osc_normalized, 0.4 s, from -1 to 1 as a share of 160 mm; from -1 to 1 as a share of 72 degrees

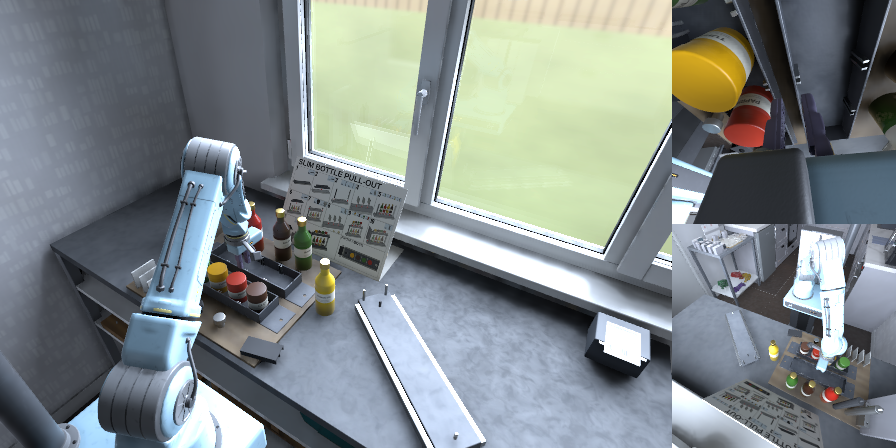R 530 285 90, -1 0 -100, 100 -4 -1, 18. Base. Camera -82 -425 886, 69 43 -58, 53 -84 1

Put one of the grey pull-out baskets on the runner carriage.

[0.029, 0.028, -0.061, 0.001, 0.000, 0.019, 0.50, 0.000, 0.000, 0.000]
